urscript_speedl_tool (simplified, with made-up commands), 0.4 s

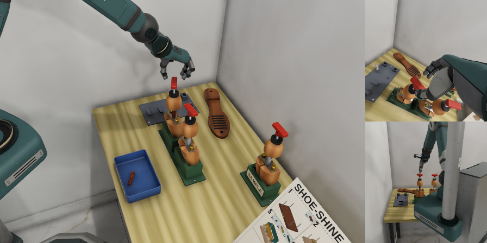R -5 594 836, -11 98 17, 95 5 31, 44, tips 15 17 124, 21 76 125, 4 77 125. Base. Camera 1687, 3 69 72, 100 -4 0

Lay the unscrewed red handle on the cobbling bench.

speedl(in_tool([-0.011, 0.001, 0.064, -0.32, 0.69, 0.61]), a=5)
rq_move(138)
set_thumb([0.000, 0.000, 0.000])
set_index([0.000, 0.000, 0.000])
set_middle([0.000, 0.000, 0.000])
set_base([0.000, 0.000, 0.000])
